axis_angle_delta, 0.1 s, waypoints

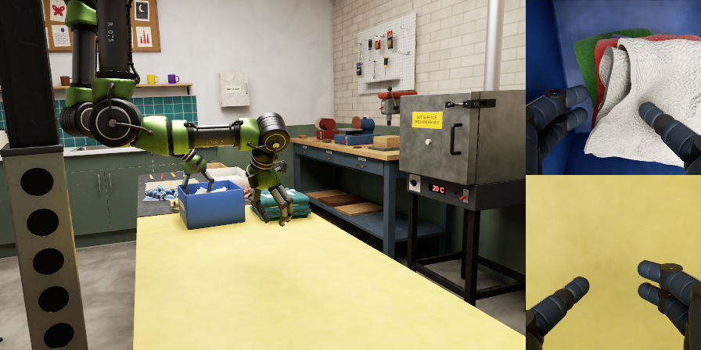R 403 -264 942, 24 -5 -97, 28 -95 12, 45, tips 0 -31 146, 12 31 146, -12 30 147. L 411 303 906, 10 -2 -99, 95 -30 10, 47, tips 0 33 146, 12 -31 147, -12 -32 147. Base. Camera -110 -1109 1227, 49 86 -17, 86 -50 -4

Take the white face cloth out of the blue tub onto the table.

right position: 0.0 0.0 0.0; rotation: -0.52 0.34 0.78 0.6; gripper: 4.5; thumb: 0.0 0.0 0.0; index: 0.0 0.0 0.0; middle: 0.0 0.0 0.0
left position: 0.3 -0.2 0.0; rotation: -0.35 -0.06 -0.93 0.5; gripper: 3.7; thumb: 0.0 -0.4 0.0; index: 0.0 0.5 0.0; middle: 0.0 0.5 0.0
base: 0.0 0.0 0.0
